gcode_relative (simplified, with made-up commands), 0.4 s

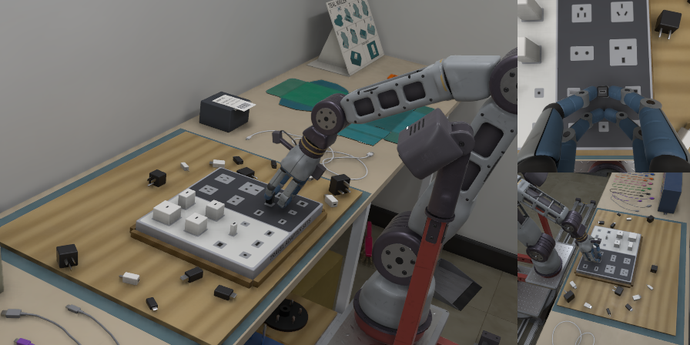R 631 4 73, 38 1 -93, 1 -100 -1, 13, tips 19 -15 146, 18 13 146, -18 7 144, -18 -6 144. Base. Camera 108 1214 789, 39 -81 -45, -87 -48 11

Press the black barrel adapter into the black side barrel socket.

G91 G1 X-0.3 Y0.4 Z23.2 A-0.4 B9.1 C-0.5 S9.0
M100 (thumb) 0.0 2.8 -0.5
M100 (index) 0.0 -5.4 -1.4
M100 (middle) 0.0 -0.9 0.6
M100 (ring) 0.0 0.9 0.6
